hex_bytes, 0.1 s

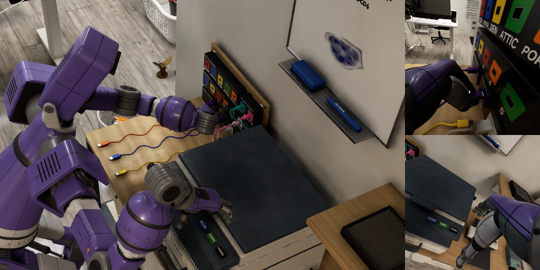R 52 1216 916, 0 100 0, 92 0 38, 96, tips 15 -12 123, 21 106 124, 4 106 125, -13 107 122. L 126 1588 1662, 52 76 38, 59 0 -81, 2, tips 14 -35 123, 16 -59 126, 7 -45 63, -10 -43 56. Base. Camera 1675, 3 71 70, 100 -4 0

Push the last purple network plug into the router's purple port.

80080080080080080000080080080080080080080080080080080080080880380C800800800FFF800800800800800800800800800800800800800800800
